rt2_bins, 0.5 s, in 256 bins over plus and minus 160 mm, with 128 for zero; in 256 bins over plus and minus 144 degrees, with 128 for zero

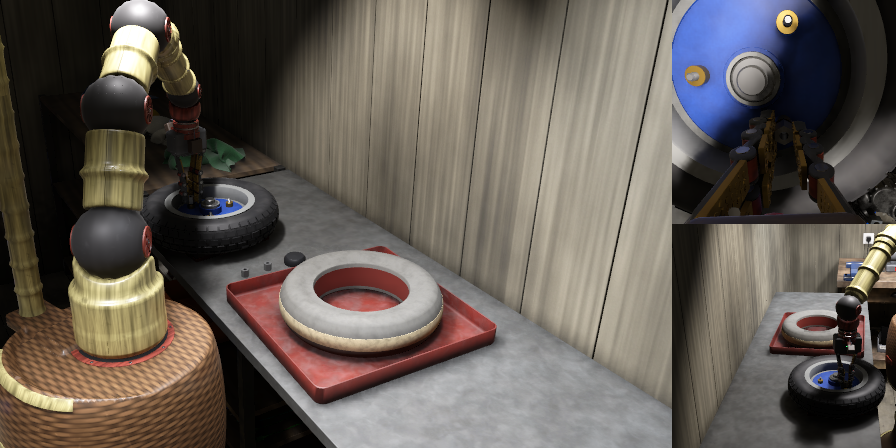R 558 421 108, 0 0 -100, -99 13 0, 16. Base. Camera -600 -960 849, 72 55 -42, 62 -78 3

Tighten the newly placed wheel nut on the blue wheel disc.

0 128 128 128 128 128 121 195 128 128 128
